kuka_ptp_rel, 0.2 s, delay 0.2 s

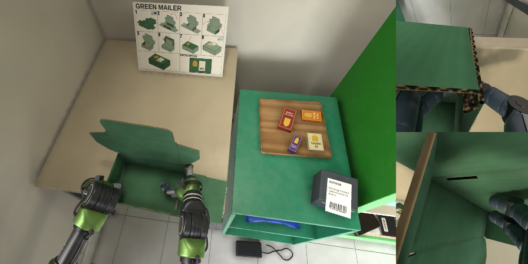R joints -2 3 93 19 -23 -145, 661 -101 34, 54 63 -56, -83 50 -25, 77, tips 0 -52 145, 12 42 145, -12 42 146. L joints -22 15 94 -46 -100 -76, 597 114 28, 36 0 -93, 7 100 2, 4, tips 0 11 141, 12 -10 143, -12 -10 144. Torso joints 511. Base. Camera 391 -256 859, 49 9 -87, 12 -99 -4

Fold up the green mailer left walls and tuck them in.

R: GRIP(74.1)
L: PTP_REL {A1 2.77, A2 -0.64, A3 1.79, A4 6.25, A5 0.57, A6 -0.30}
L: GRIP(0.0)
